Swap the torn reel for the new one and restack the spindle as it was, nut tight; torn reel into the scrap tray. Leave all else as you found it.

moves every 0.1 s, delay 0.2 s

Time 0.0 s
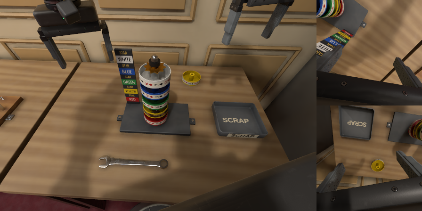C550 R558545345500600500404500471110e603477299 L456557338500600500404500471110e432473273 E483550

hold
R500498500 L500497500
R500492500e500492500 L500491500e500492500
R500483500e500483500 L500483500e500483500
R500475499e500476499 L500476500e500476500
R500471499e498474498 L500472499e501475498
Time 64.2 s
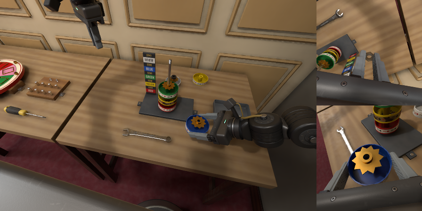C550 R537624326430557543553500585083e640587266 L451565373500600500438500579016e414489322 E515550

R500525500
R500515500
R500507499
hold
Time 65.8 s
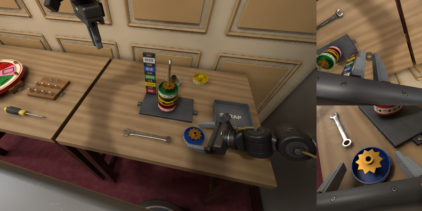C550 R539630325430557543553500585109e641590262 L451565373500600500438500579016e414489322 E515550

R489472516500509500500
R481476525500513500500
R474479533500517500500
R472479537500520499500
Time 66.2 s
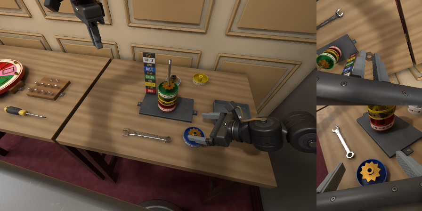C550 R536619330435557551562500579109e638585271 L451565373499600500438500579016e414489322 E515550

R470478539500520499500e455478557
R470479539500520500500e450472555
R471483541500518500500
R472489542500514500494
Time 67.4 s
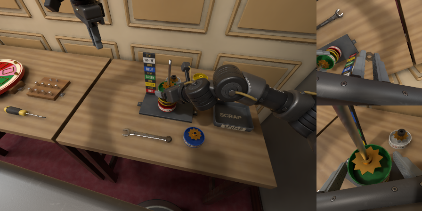C550 R512609367461558572588500548097e603575305 L451565373500600500438500579016e414489322 E515550

hold
hold
hold
hold
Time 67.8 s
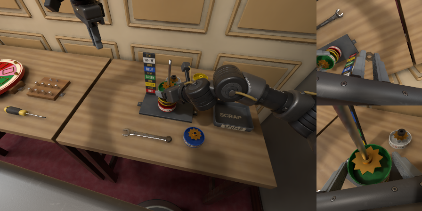C550 R512609367461558572588500548083e603575304 L451565373500600500438500579016e414489322 E515550

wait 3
R500494500
R500487500
R500473500
R500462500
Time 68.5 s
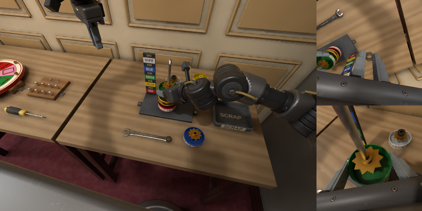C550 R512607367461558572588500548083e603573305 L451565373500600500438500579016e414489322 E515550

R500452500
R500449500
R500455499
R500465499
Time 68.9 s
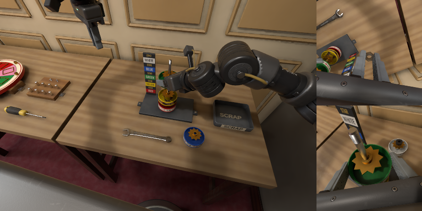C550 R512590367460557572588500548083e601559308 L451565373500600500438500579016e414489322 E515550

R500474500
R500479500
R500481500
R500481500
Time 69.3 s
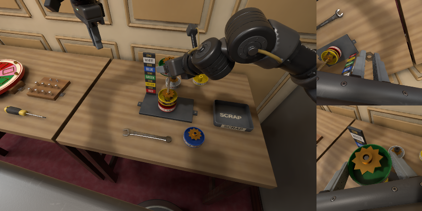C550 R512577366461558572588500548083e599550309 L451565373500600500438500579016e414489322 E515550

R500481500
R500481500e500477498
R501481500e502471496
R503481501e502475496
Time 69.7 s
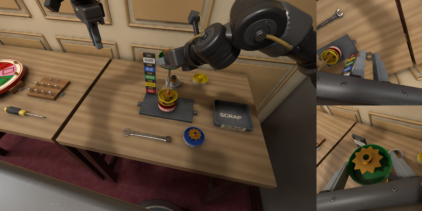C550 R512571367460558572588501548083e599543309 L451565373500600500438500579016e414489322 E515550

R510484504e508486495
R518490508
R529498513
R537505517
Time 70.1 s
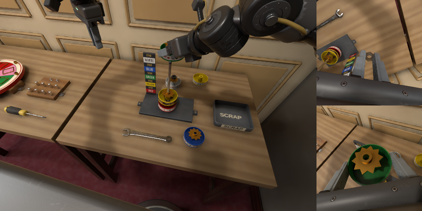C550 R516565368461558572588500548083e602536307 L451565373500600500438500579016e415489322 E515550

R542508519
R544508520501500500500e529521487
R543509520e527522486
R543511520
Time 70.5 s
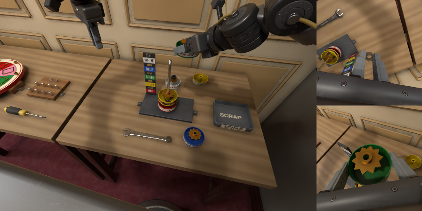C550 R534567377461557572588500548083e613542302 L451565373500600500438500579016e414489322 E515550

R542512520
R542515519
R540518519
R539521518
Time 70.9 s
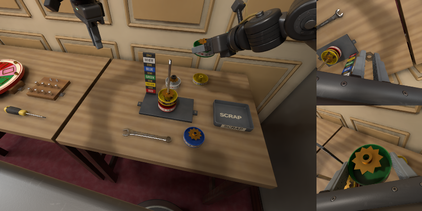C550 R549572384461557572588500548083e622549297 L451565373500600500438500579016e414489322 E515550

R538523517
R537526517
R535529516
R534530516
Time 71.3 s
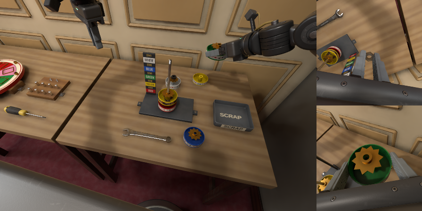C550 R564582391460557572588500548083e627555292 L451565373500600500438500579016e414489322 E515550

R534532515
R532532515
R532532515
R532532515
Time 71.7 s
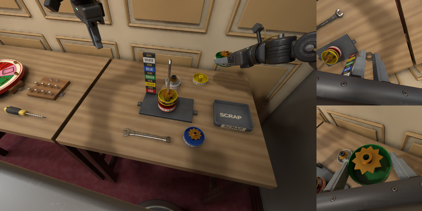C550 R579596398460557572588500548083e629562290 L451565373500600500438500579016e414489322 E515550

R532532515
R531534514
R529537513
R526541512
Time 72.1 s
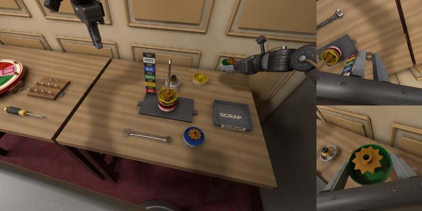C550 R590608403460557572588500548083e626566291 L451565373500600500438500579016e414489322 E515550

R518546509
R512549505
R505545502
R501536500
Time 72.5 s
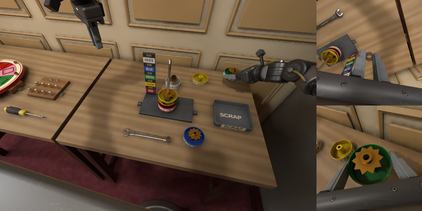C550 R598626407460557572588500548083e619573295 L451565373500600500438500579016e414489322 E515550

R500526499
R500516499
R500507500
hold
